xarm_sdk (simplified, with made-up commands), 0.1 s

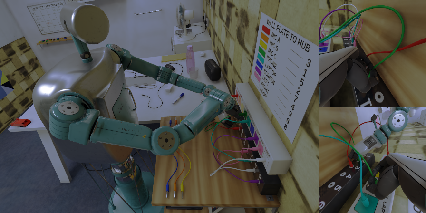R 643 47 168, 64 -8 -76, -2 99 -12, 0, tips 19 37 105, 20 51 106, 6 45 63. L 643 146 26, 64 9 -76, 1 99 13, 0, tips 18 -38 105, 19 -53 106, 6 -45 62. Base. Camera 415 -629 778, -16 78 -60, 98 8 -15
right.set_servo_cartesian([643.0, 47.1, 167.6, -170.8, 39.3, -173.0])
right.set_gripper_position(0)
right.move_thumb(18.6, 37.2, 104.5)
right.move_index(19.7, 50.9, 106.2)
right.move_middle(6.4, 44.9, 62.8)
left.set_servo_cartesian([642.7, 145.7, 25.7, 170.5, 39.2, 173.4])
left.set_gripper_position(0)
left.move_thumb(18.0, -38.2, 104.7)
left.move_index(19.4, -52.7, 106.4)
left.move_middle(6.4, -45.1, 62.4)
base.move(0.0, 0.0, 0.0)

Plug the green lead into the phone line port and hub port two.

right.set_servo_cartesian([644.9, 45.9, 169.6, -170.9, 39.3, -173.1])
right.set_gripper_position(1)
right.move_thumb(18.6, 38.2, 104.5)
right.move_index(19.7, 53.9, 105.2)
right.move_middle(6.4, 43.9, 66.8)
left.set_servo_cartesian([644.3, 145.5, 27.6, 170.5, 39.4, 173.4])
left.move_thumb(18.0, -39.2, 103.7)
left.move_index(19.3, -54.7, 105.4)
left.move_middle(6.4, -43.1, 69.4)
